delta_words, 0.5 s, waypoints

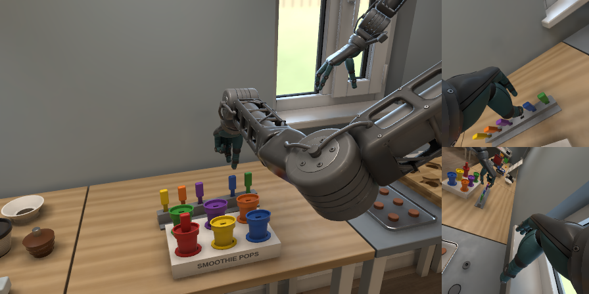R 387 274 1122, 0 100 0, -100 0 0, 96, tips 15 -12 123, 21 106 124, 4 106 125, -13 107 122. L 15 411 842, -1 100 -1, 33 -1 -94, 16, tips 15 -25 124, 15 -68 126, 7 -44 75, -10 -41 66. Base. Camera 568, -1 40 92, 100 4 0

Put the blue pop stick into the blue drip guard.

R right 0 tipaway 0 L right 2 down 25 away 4 tipaway 0 open 1t500500500i500500500m500500499r500500500 B500500500
